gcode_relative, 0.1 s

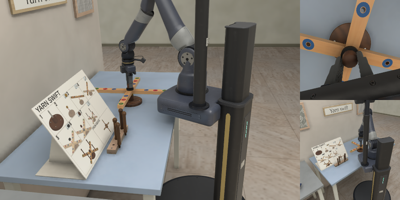R 438 35 109, 0 0 -100, -85 52 0, 31. Base. Camera -588 1196 670, 56 -73 -39, -80 -59 -4

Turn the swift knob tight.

G91 G1 X0.0 Y0.0 Z0.0 A0.1 B0.2 C-11.6 S23.6
